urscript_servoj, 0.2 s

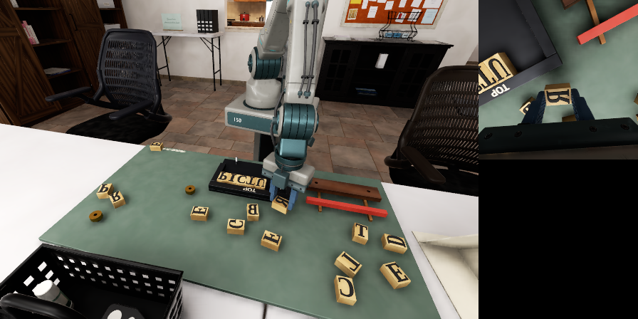R joints -31 42 -8 106 10 33 30, 513 212 67, 0 0 -100, 22 98 0, 41. Torso joints 494. Base. Camera 927 263 476, -75 -32 -57, -40 92 1
servoj([-0.5475, 0.7257, -0.1440, 1.8513, 0.1753, 0.5758, 0.5157])
rq_move(160)
set_torso([0.494])
set_base([0.000, 0.000, 0.0000])

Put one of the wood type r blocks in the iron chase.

servoj([-0.5317, 0.6751, -0.1245, 1.8681, 0.1359, 0.6069, 0.4387])
rq_move(252)
set_base([0.000, 0.000, -0.0002])
